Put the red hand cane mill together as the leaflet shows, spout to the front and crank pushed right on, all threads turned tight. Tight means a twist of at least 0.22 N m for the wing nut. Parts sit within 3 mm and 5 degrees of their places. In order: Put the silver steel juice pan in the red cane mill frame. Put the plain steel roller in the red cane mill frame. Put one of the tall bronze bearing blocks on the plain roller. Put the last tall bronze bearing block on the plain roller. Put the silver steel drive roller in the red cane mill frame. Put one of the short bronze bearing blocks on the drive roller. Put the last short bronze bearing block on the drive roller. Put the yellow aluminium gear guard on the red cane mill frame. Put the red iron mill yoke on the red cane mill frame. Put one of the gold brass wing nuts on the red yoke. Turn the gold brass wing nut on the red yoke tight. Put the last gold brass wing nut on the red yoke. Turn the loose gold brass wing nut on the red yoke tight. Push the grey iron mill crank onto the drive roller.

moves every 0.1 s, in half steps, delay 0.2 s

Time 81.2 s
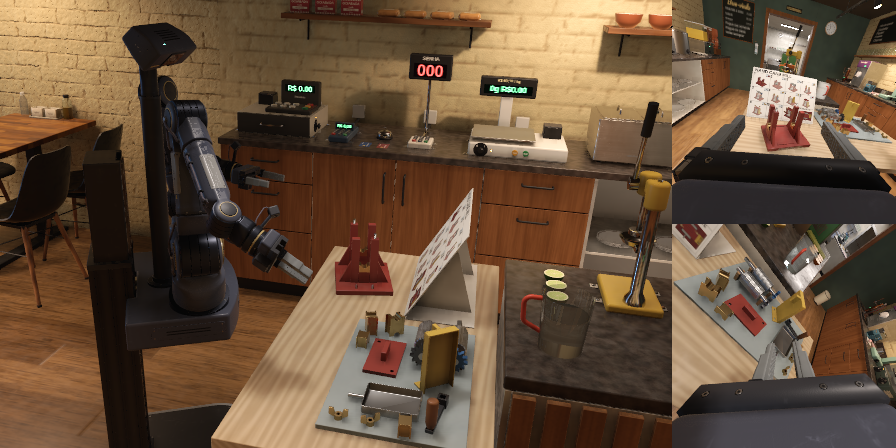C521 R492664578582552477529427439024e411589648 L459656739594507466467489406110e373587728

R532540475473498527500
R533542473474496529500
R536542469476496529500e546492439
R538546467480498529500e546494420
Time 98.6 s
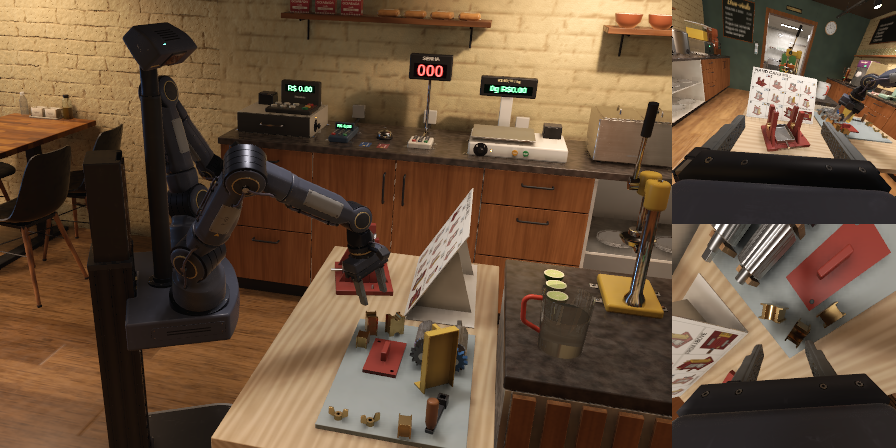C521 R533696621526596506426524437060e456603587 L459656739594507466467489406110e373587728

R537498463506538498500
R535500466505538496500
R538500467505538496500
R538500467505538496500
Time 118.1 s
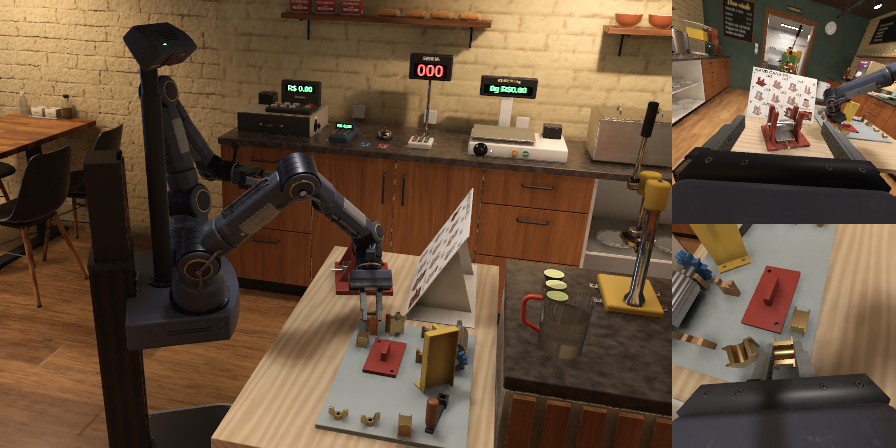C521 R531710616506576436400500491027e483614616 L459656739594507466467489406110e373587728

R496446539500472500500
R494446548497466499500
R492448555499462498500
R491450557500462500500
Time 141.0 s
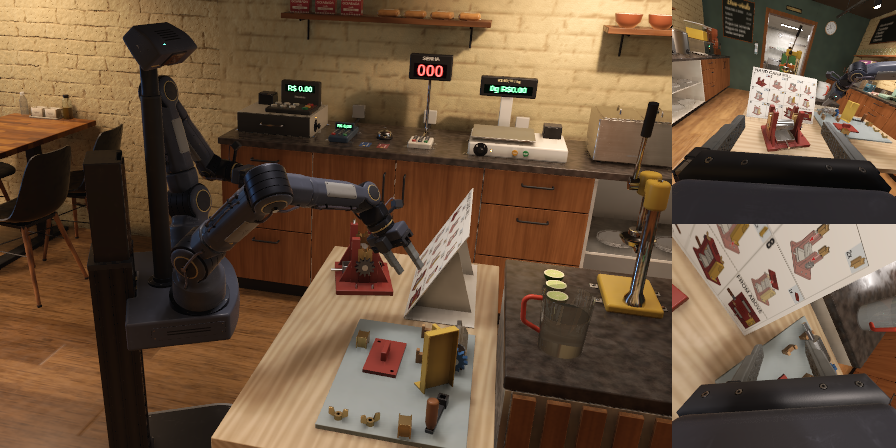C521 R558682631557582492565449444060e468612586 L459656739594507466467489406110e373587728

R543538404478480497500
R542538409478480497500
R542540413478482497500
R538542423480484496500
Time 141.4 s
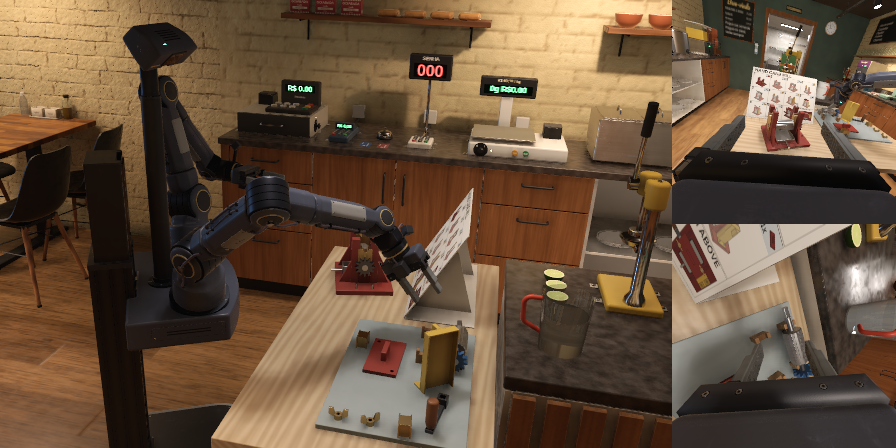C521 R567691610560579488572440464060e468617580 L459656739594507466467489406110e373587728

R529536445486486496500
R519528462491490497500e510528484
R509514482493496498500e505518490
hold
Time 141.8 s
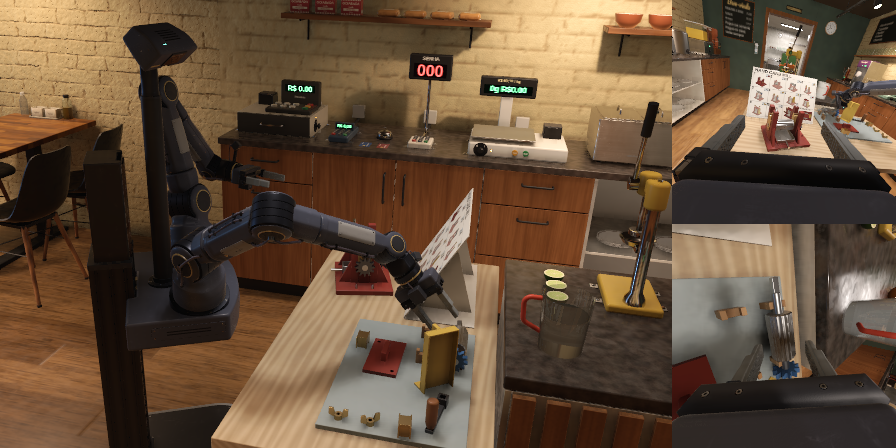C521 R575699596563576485574435480060e471624576 L460656739594507466467489406110e373587728

R499496503499500498500
hold
hold
hold
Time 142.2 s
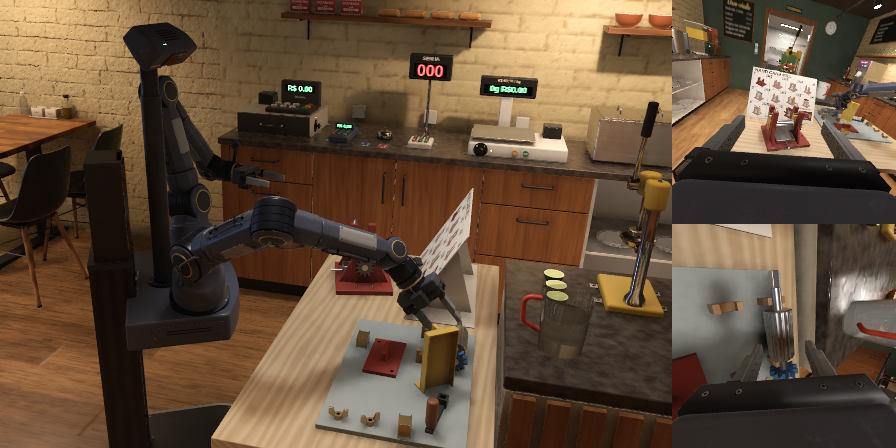C521 R576701594564575485573434483060e472627574 L459656739594507466467489406110e373587728

hold
hold
R497498503
hold
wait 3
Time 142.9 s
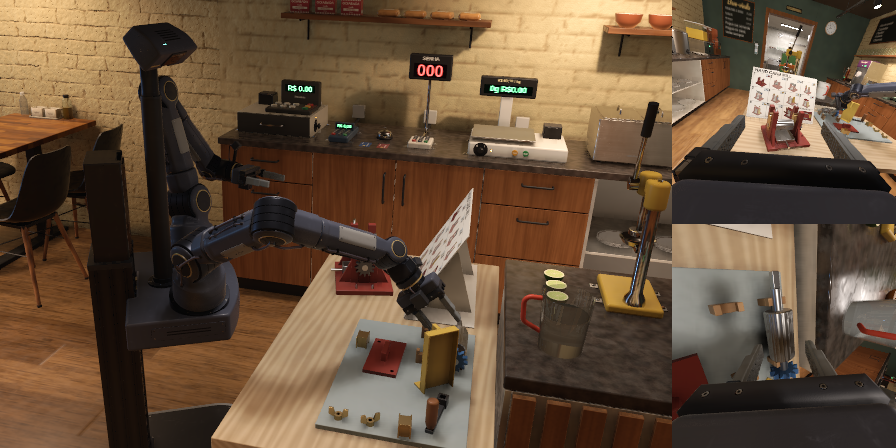C521 R576701595564575484573434482060e472627574 L459656739594507466467489406110e373587728

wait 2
R506514500
R512530498
R516534499
R516526497
R516520497
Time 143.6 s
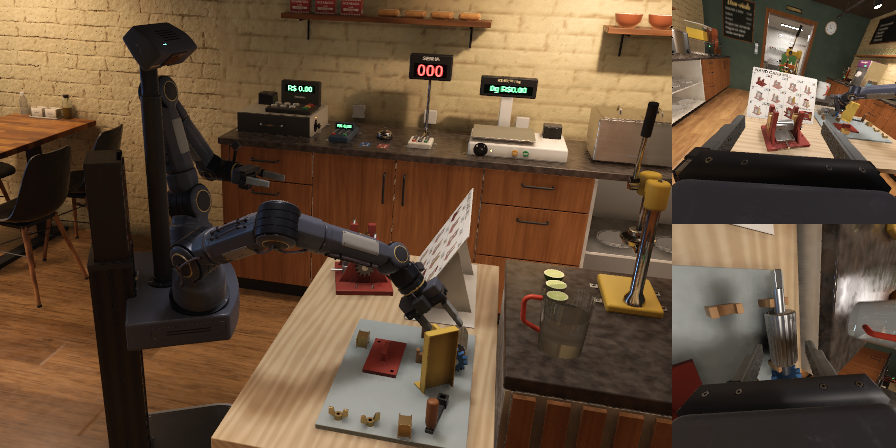C521 R578705594564575484573434482060e474629575 L460656739594507466467489406110e373587728

R516520497
R516520497
R513516496
R508508498
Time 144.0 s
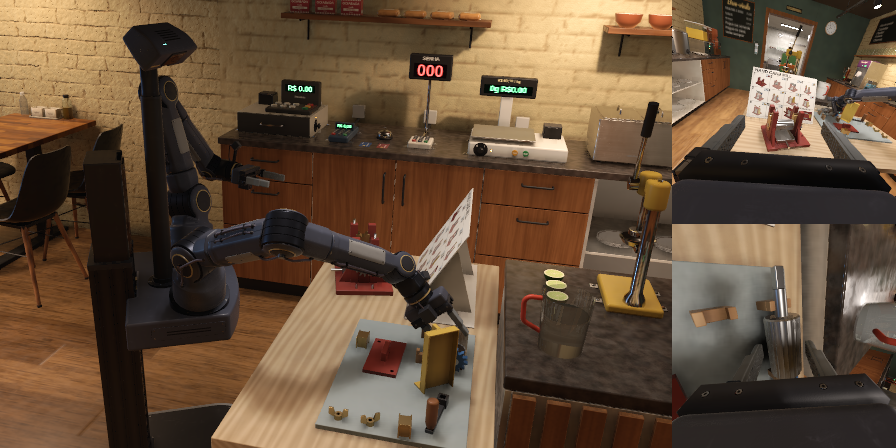C521 R582710594564575484573434482060e478634575 L459656739594507466467489406110e373587728

R502502499
hold
R496498501500500500460
R498498501500500500460
R498498501499500498460
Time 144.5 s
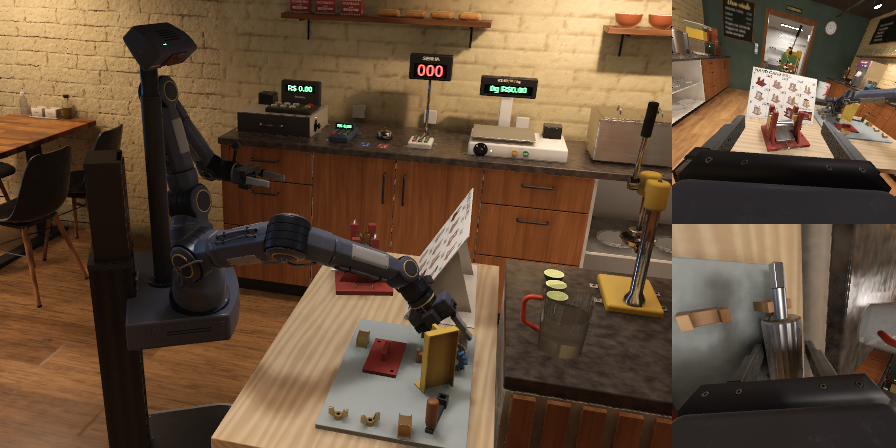C521 R584712593564575485573434482060e479636575 L459656739594507466467489406110e373587728

hold
R498496501500500500500
R496498501500500500460
R496498501500500500490
R496498501500500500490
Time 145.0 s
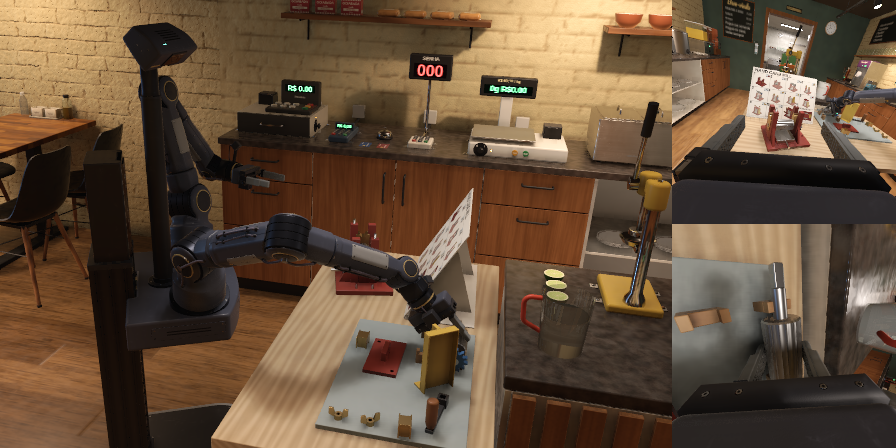C521 R584712593564575484573434483049e479636575 L460656739594507466467489406110e373587728

R496498501500500500490
hold
hold
hold
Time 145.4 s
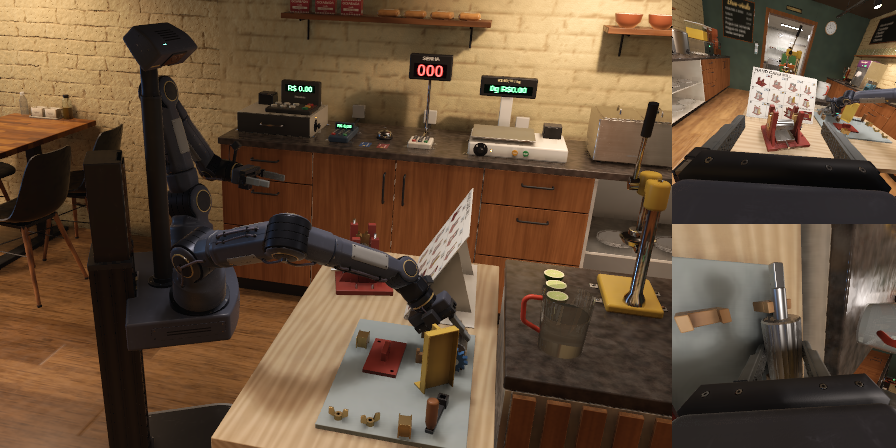C521 R584712593565575484573433483049e479636575 L460656739594507466467489406110e373587728

hold
R496478501
R492456502
R477434505
R455416510499498496500
R438412518499496498500
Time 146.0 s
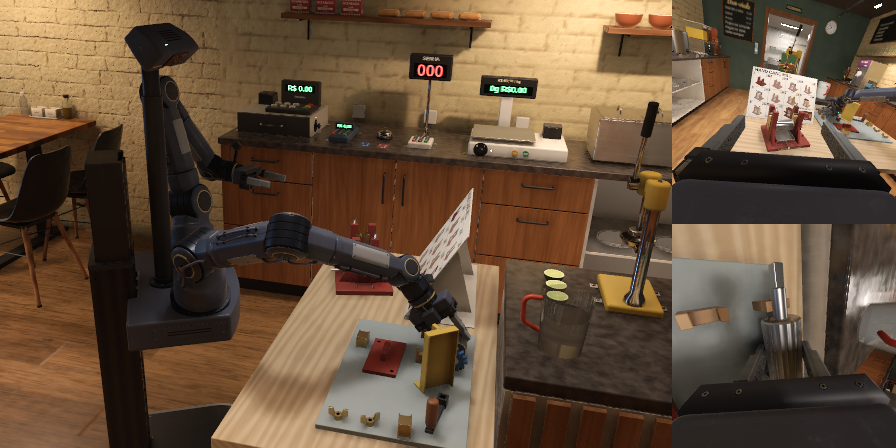C521 R583710593563576485574435482049e479635575 L460656739594507466467489406110e373588727

R429406521500496500500
R425400528499494498500
R425402534497494499500
R427408542e435440514
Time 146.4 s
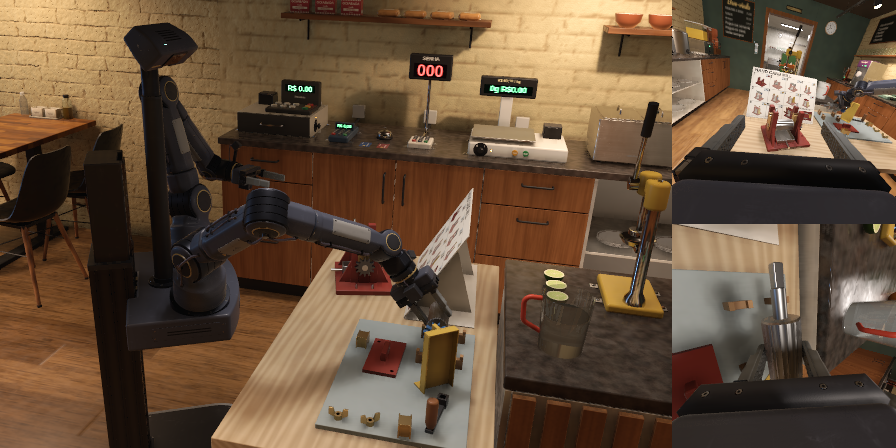C521 R569695596562577487575436483049e468622574 L460656739594507466467489406110e373587727

R433410547499496498500e437444520
R435412552499494498500e438444530
R437410560499494498500e439446538
R442414567499494498500e446452540
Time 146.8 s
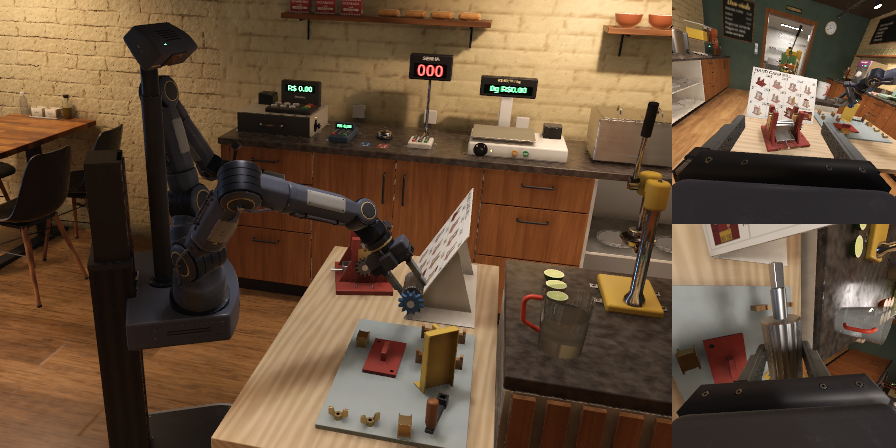C521 R554679605561578489577438486049e453608577 L460656739594507466467489406110e373587728

R445418572499494498500e452460540
R449422577499494498500e462468537
R453426584499494498500e473476534
R460428591499494498500e491486526
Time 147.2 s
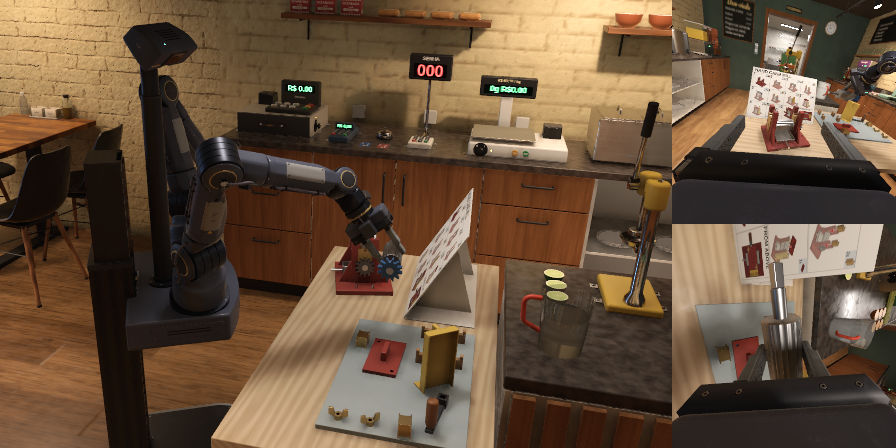C521 R541664619560579491579439488049e442598585 L460656739594507466467489406110e373587728

R462432598499494498500e509496516
R468438603501494497500e533504511
R472448603501494497500e554512510
R479454605501494497500e571518519
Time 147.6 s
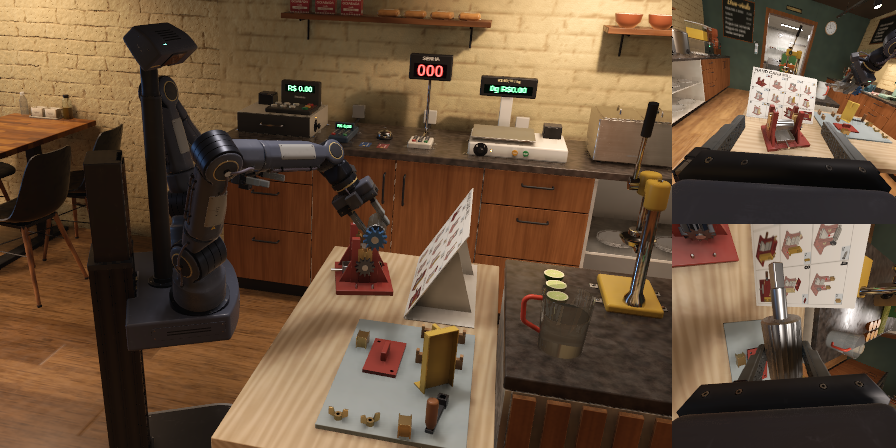C521 R533653638559581493580441491049e440596589 L460656739594507466467489406110e373587727

R482462609499494498500e578520534
R486470614499494498500
R488478613502494499500
R492490612502494499500
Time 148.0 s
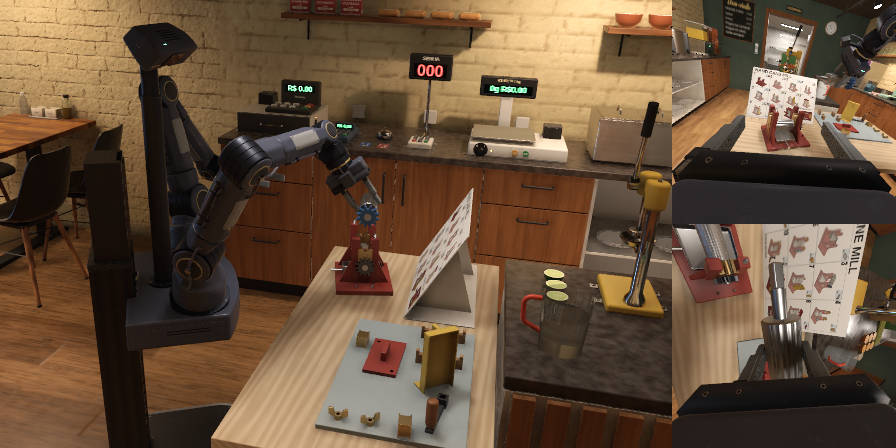C521 R529647660558581495581442495049e454599593 L460656739594507467467489406110e373587727

R495502609
R498518606500496500500
R499530597500494500500
R500546586500494500500
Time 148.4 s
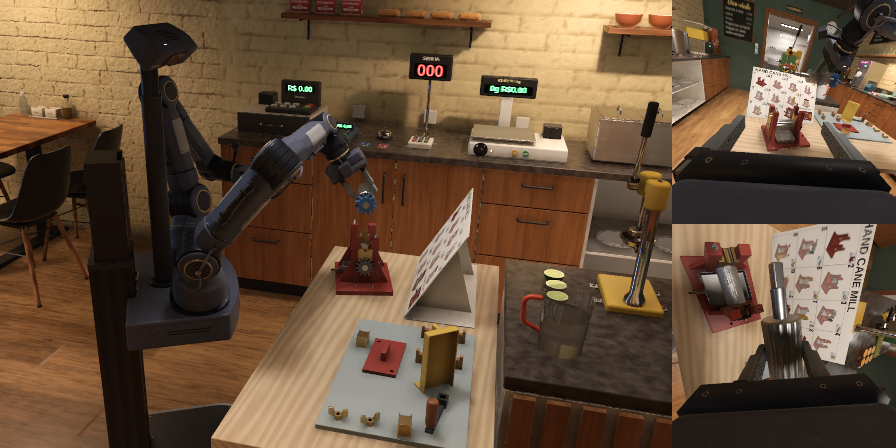C521 R528649684557582497582443496049e470604608 L460656739594507467467489406110e373587727

R501556569500494500500
R501560548
R501556529500496500500e529532524
R499546515e523526512
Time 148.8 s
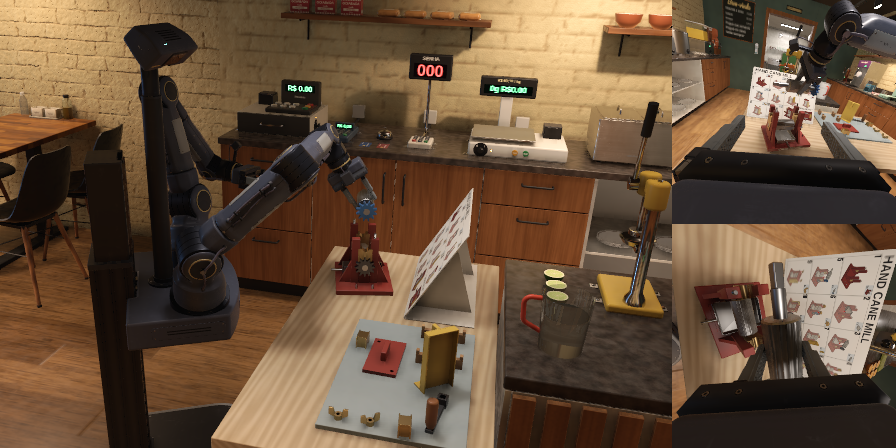C521 R529662701556583500583444500049e480611623 L460656739594507467467489406110e373587727

R497536505e514516506
R494524502e508508504
R496514499500498500500e504506501
R496500499e500502500
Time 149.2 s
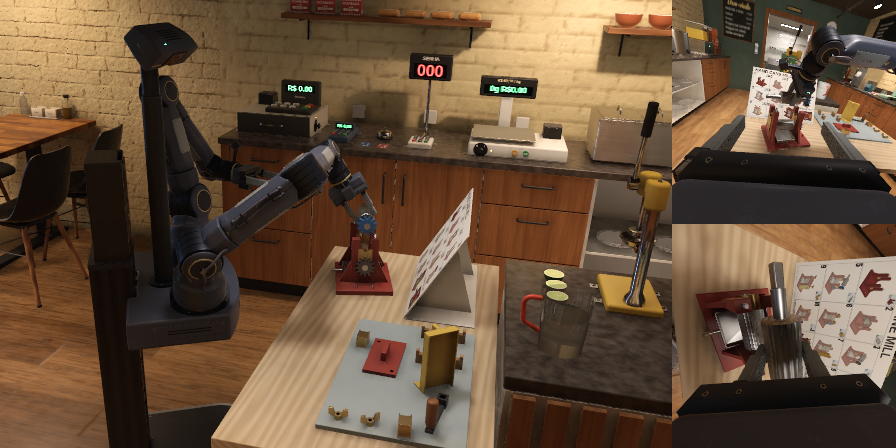C521 R530674705555583501583445501049e485617627 L460656739594507466467489406110e373587727

Re498498501
hold
R495488497
R495490497499500496500
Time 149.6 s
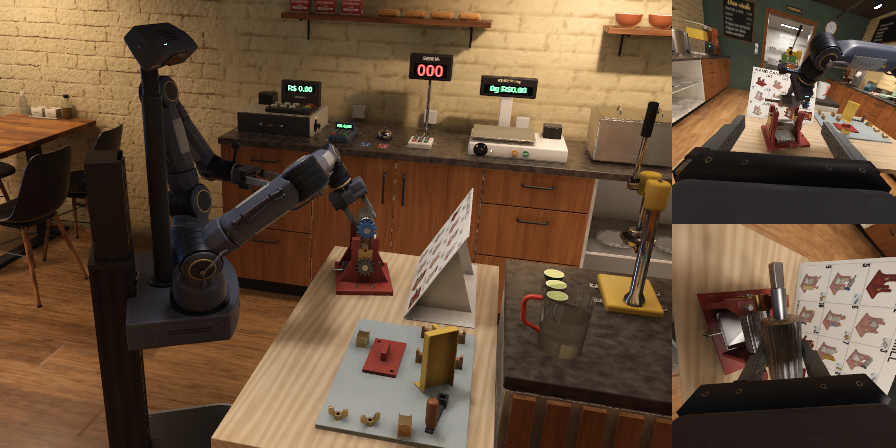C521 R530676705555584501584445502049e486618627 L460656739594507466467489406110e373587727

hold
hold
hold
hold
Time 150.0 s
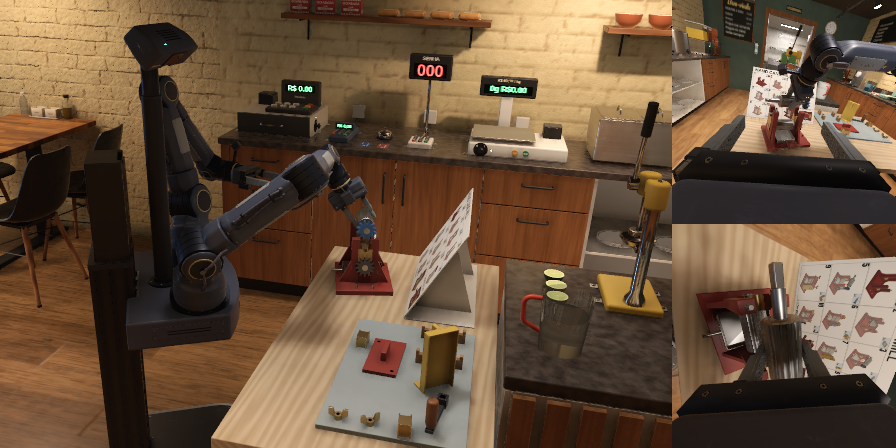C521 R530676705555583501583445502049e486618627 L460656739594507466467489406110e373587727

hold
R497488497
hold
hold
R495488497
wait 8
R496504499497502499500
R496520501497504497500
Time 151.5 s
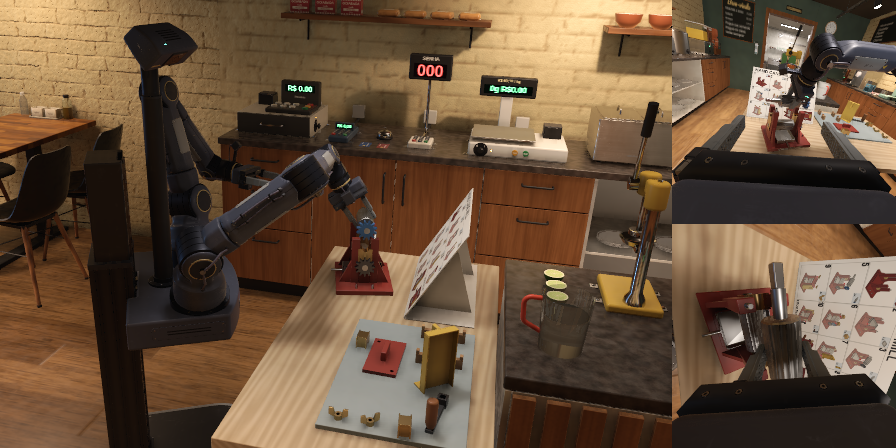C521 R530676705555583501583445502049e486618627 L460656739594507466467489406110e373587727

R496526501497502497500
R494522500
R495516497
R495514497
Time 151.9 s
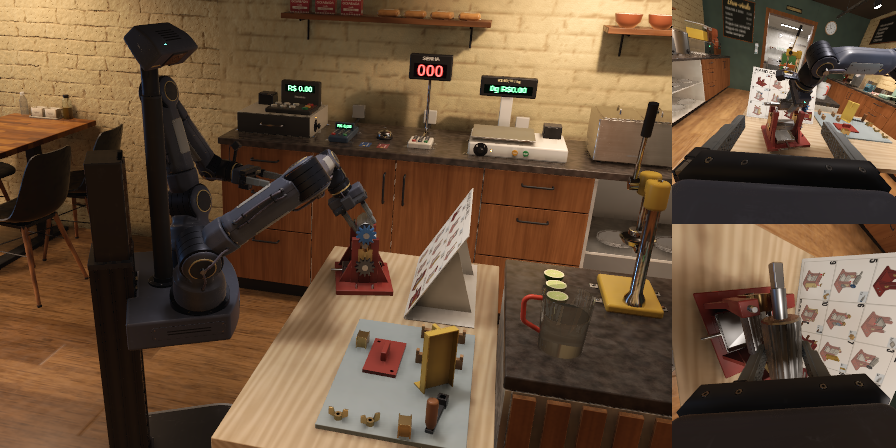C521 R530681705556583499583444501049e487620629 L460656739594507466467489406110e373587727

R495510497
R496504499
R496496499
hold
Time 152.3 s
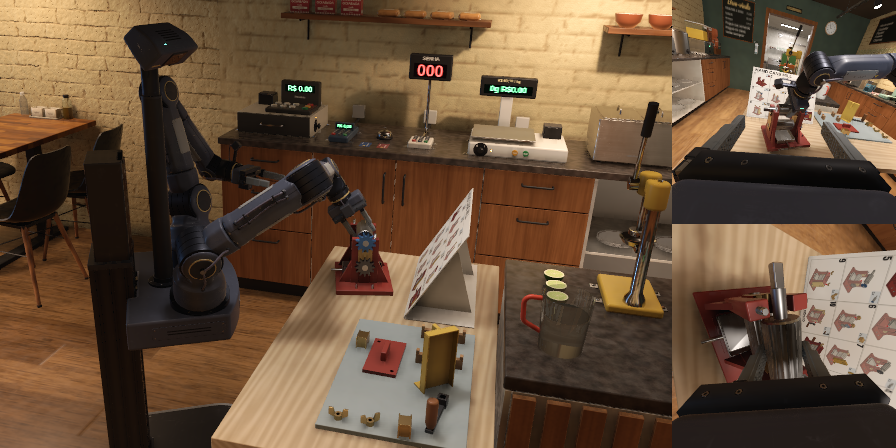C521 R530687705556583499583444501049e489621630 L460656739594507466467489406110e373587727

hold
hold
R497494497
R497500497
R495504497
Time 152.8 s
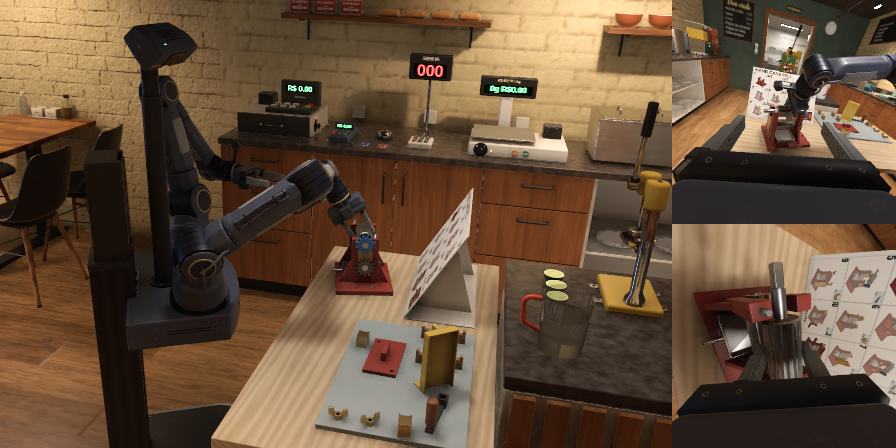C521 R530688705556583499583444501049e489622630 L459656739594507466467489406110e373587727

R496504499
R496504499
R496502499
R495498497
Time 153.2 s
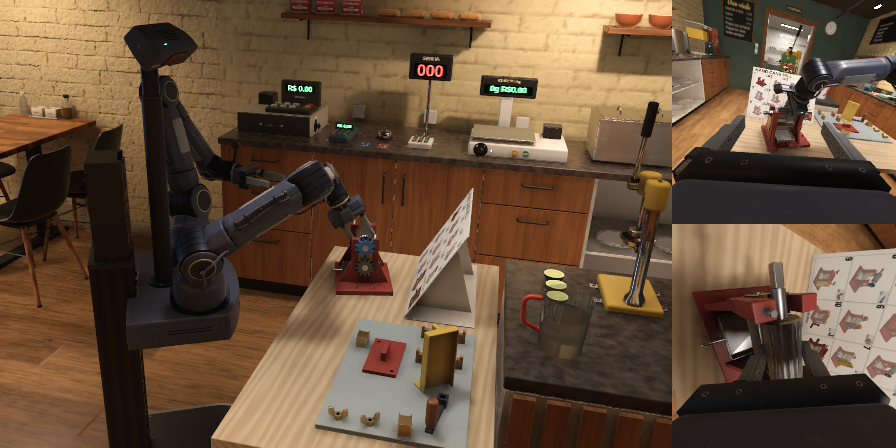C521 R530691705556583499583444501049e489623630 L460656739594507466467489406110e373587727

hold
R497492497
hold
R499500496498502501511
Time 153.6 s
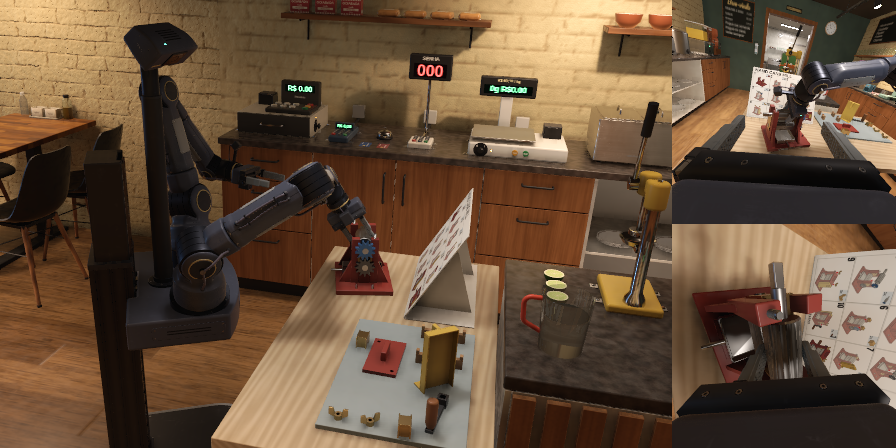C521 R530692705556583500583444501049e490623630 L459656739594507466467489406110e373587727

hold
R497498497
R496498499
hold
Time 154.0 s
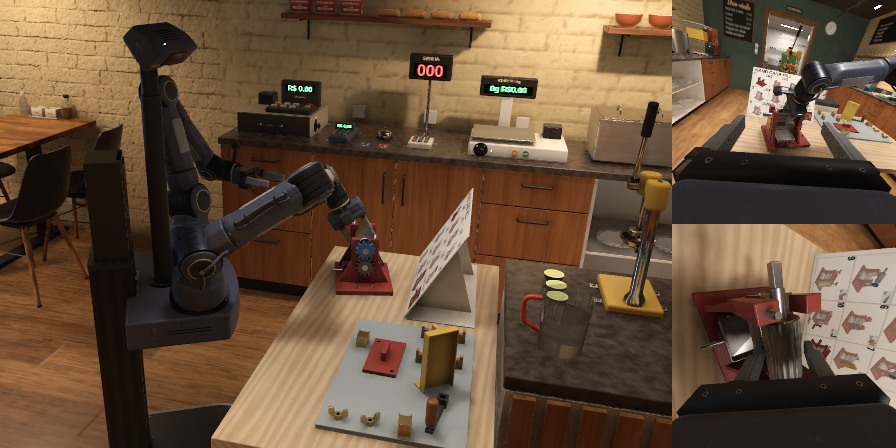C521 R530692705556583499583444501060e490623630 L459656739594507466467489406110e373587728

hold
hold
hold
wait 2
R485478499
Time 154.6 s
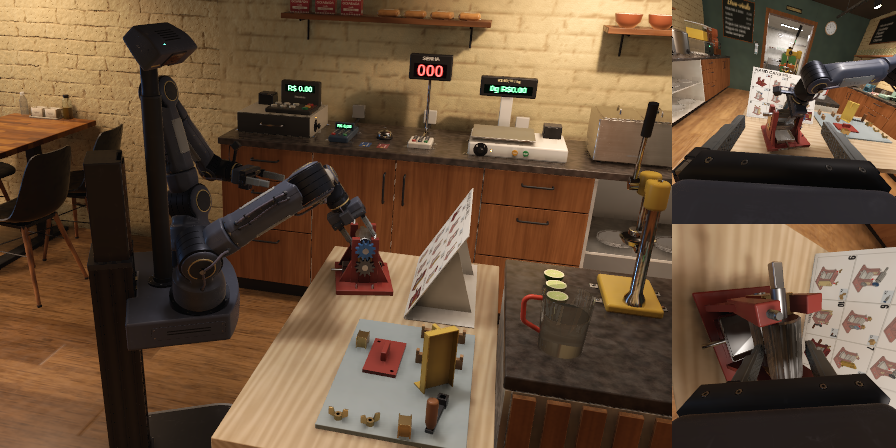C521 R530692705556583498583444501060e490623631 L459656739594507466467489406110e373587728

R470454499
R465440496501500502500
R474440490503500503500
R485444465508500506500
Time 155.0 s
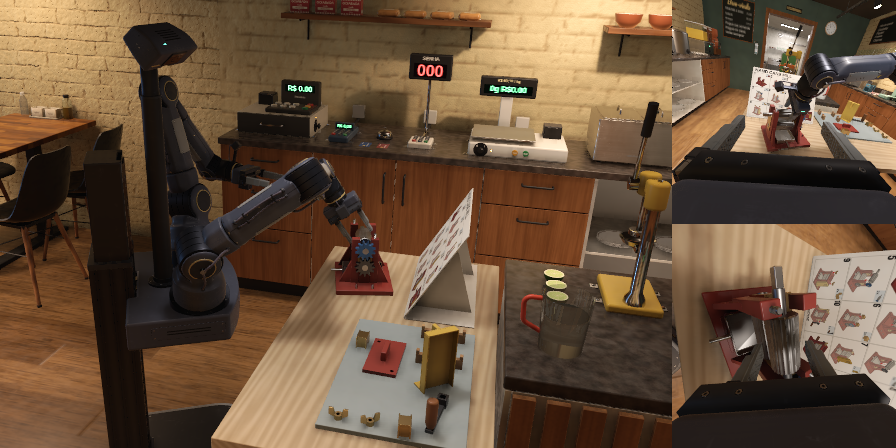C521 R526686705556583498583444501060e488620630 L459656739594507466467489406110e373587728

R494452435512502511500
R499468410512502513500e471480396
R498484396515502514500e464486386
R499500391515502514500
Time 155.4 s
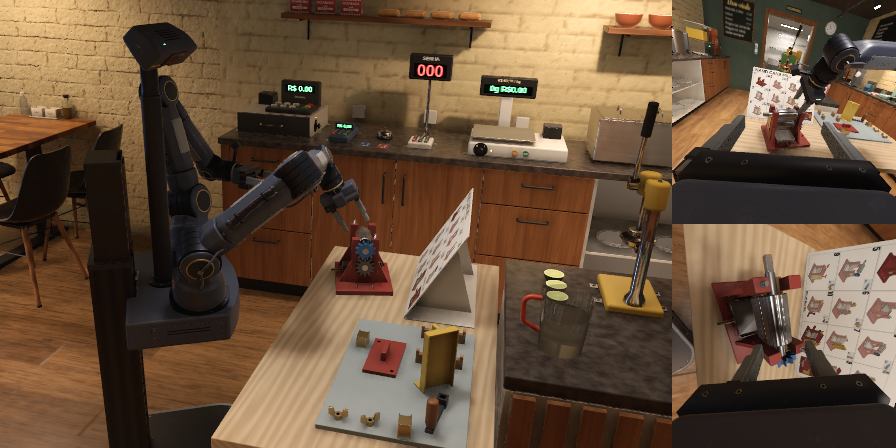C521 R523675696551586504586449497060e483614620 L459656739594507466467489406110e373587728

R498506389515502514486
R498512394515502514500
R498516394515502514500
R499520391515502514500e437506415
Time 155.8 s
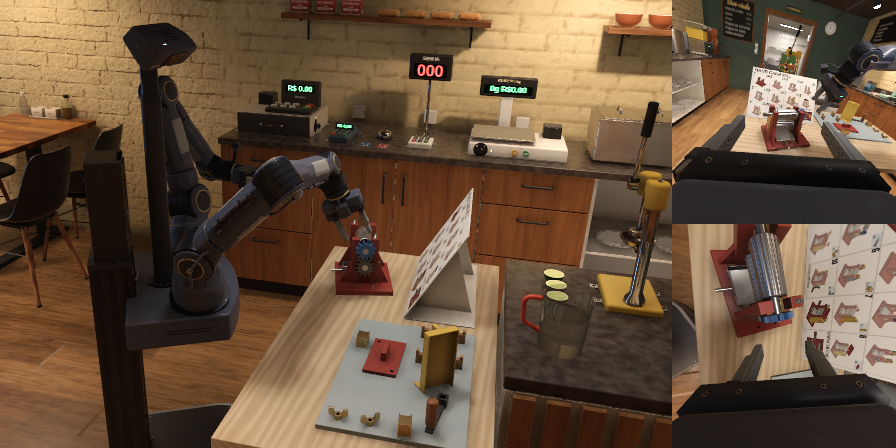C521 R523675673542590513591459491059e473611595 L459656739594507466467489406110e373587728

R500522393514504512500e442516422
R500526395514504512500
R498528394513502515500
R498528394515502514500
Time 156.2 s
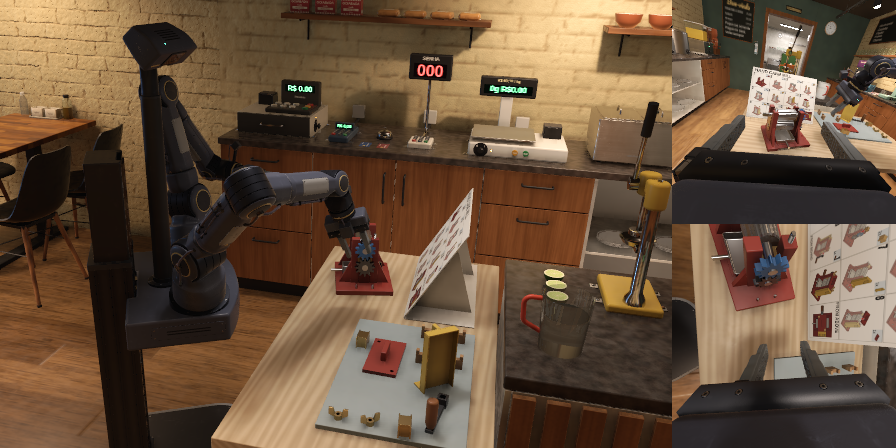C521 R523680650534591522594469485046e459612577 L459656739594507466467489406110e374587728

R498530396515502514500
R499532398514502512500
R499534398514502512500
R500536401515502514500
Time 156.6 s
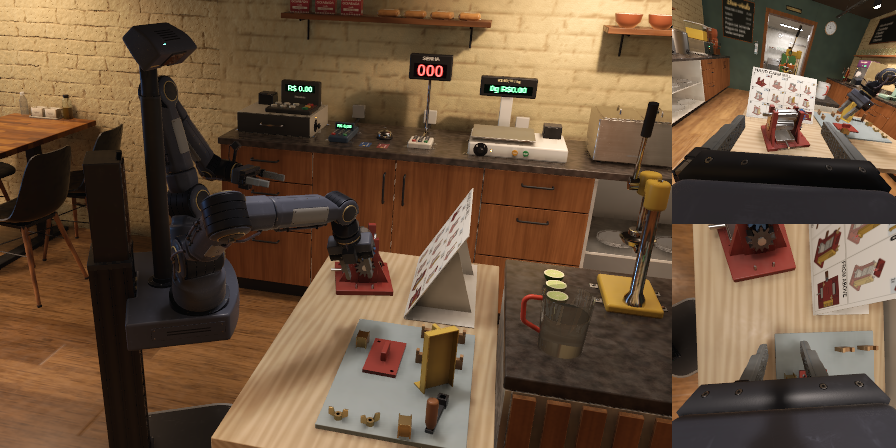C521 R523686628525591533596481481046e448620563 L459656739594507466467489406110e373587728

R499538404515502514500
R498542408512504513500
R499544418512502511500
R501538443509502508500
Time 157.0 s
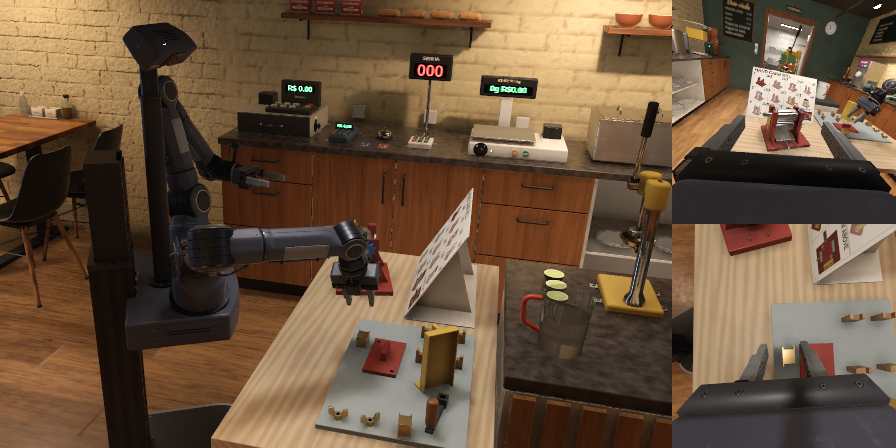C521 R523695606516589543597493478046e442634552 L459656739594507466467489406110e373587728

R499534465506502506500
R500518485
hold
hold
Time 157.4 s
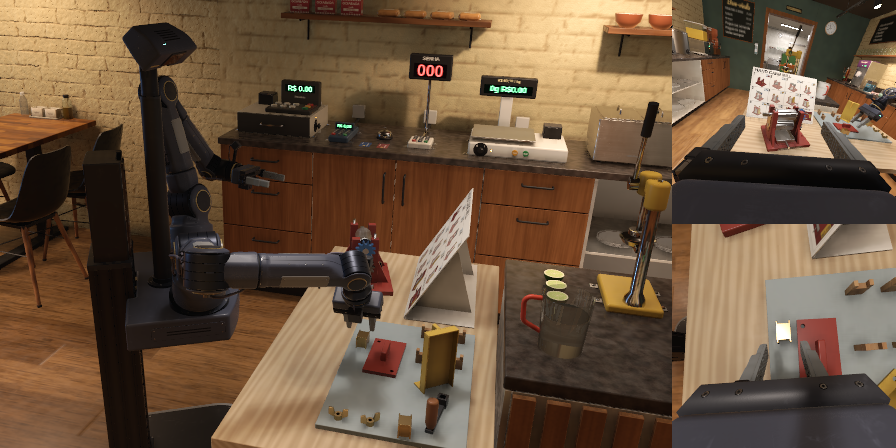C521 R523703594512586549597500476046e441643547 L459656739594507466467489406110e373587728

R497498503500500500500
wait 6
R499498503
hold
hold
R501498502
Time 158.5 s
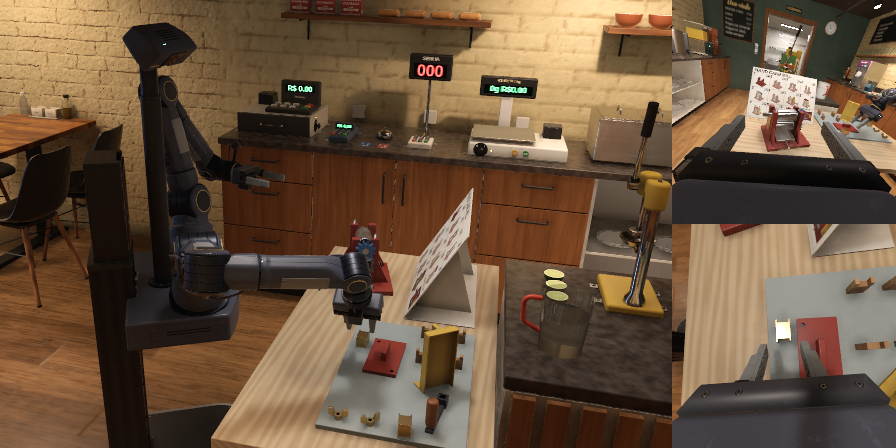C521 R523703595512587549597500476046e441644547 L459656739594507466467489406110e373587728

hold
hold
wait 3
R499518509
R499534515
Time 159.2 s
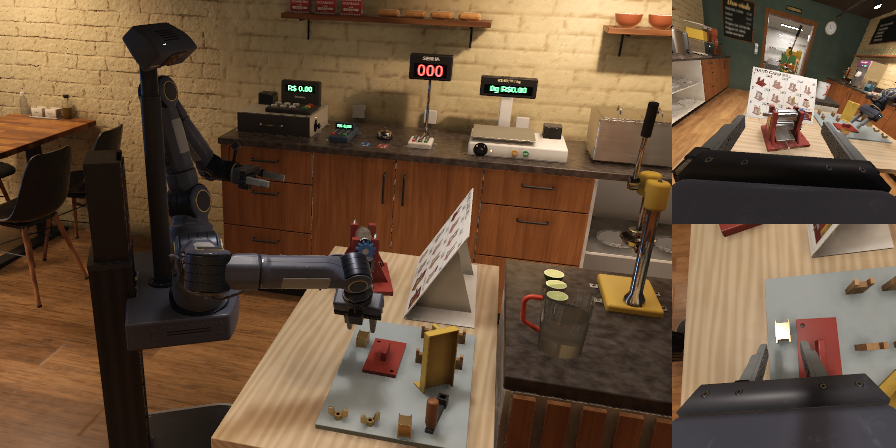C521 R523703595512587549597500476046e441644547 L459656739594507466467489406110e373587728

R499538517500502500500
R500534515
R500530515
R502524512
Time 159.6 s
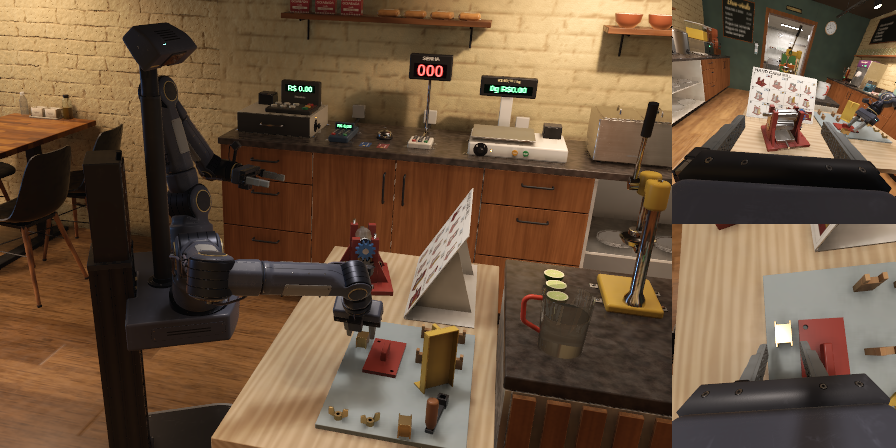C521 R524710597512587549597500476046e442647547 L459656739594507466467489406110e373587728

R501512508
hold
hold
R498498501500500500460
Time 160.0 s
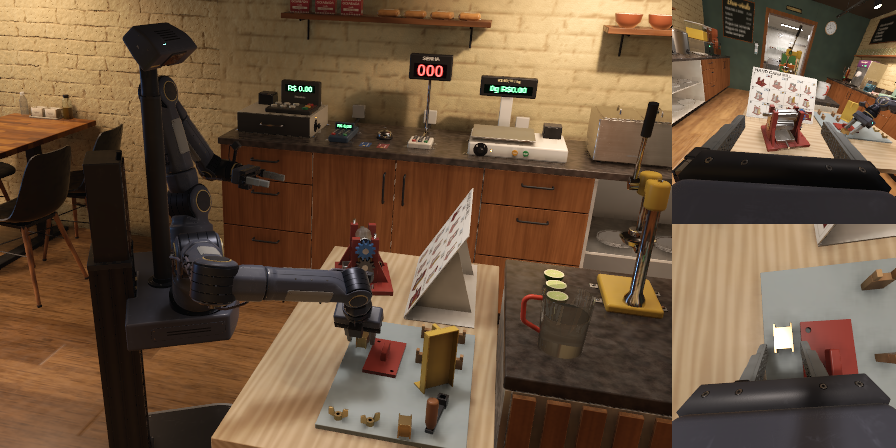C521 R524714600512587549597500476046e444649546 L459656739594507466467489406110e373587728

R498498501500500500460
R498498501500500500460
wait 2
R498498501499500498467
hold
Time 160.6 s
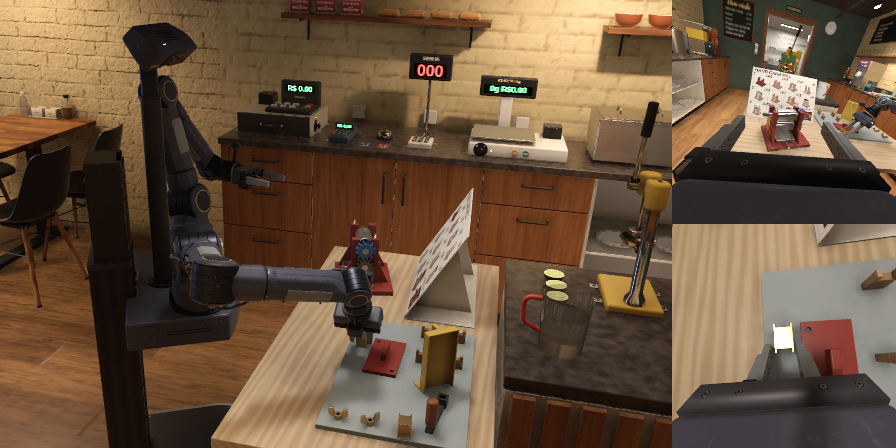C521 R524714599512587549597500476027e444649546 L459656739594507466467489406110e373587728

hold
hold
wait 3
R499482509500504500500
R498466520500508500500
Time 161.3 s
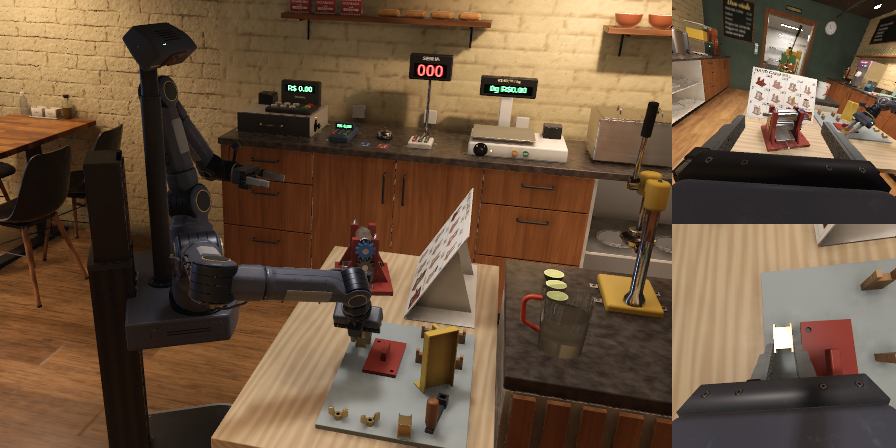C521 R524714599512586549597500476027e444649546 L459656739594507466467489406110e373587728

R496456545500516500500
R492458568500526500500
R489456583500534500500
R487452590502536499500
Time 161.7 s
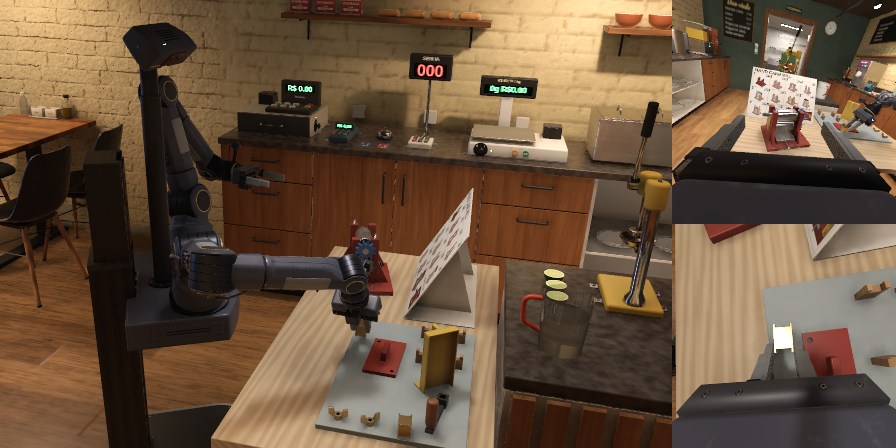C521 R524708606516587547594500467027e443644548 L459656739594507466467489406110e373587728

R487450592502538499500
R487452590502538499500
R487452592500538500500
R487452590500538500500
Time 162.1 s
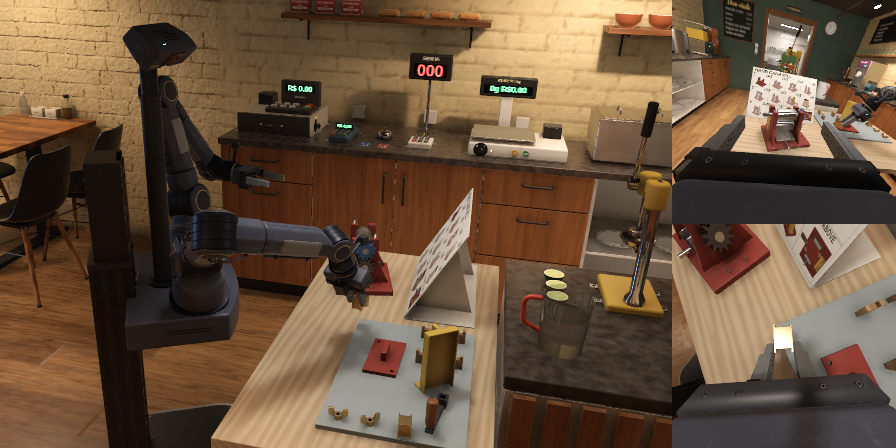C521 R521698625529587541582500443027e443627556 L459656739594507467467489406110e373587728

R487450592502538499500
R487452590502536499500
R488454588500536500500
R488454588500538500500
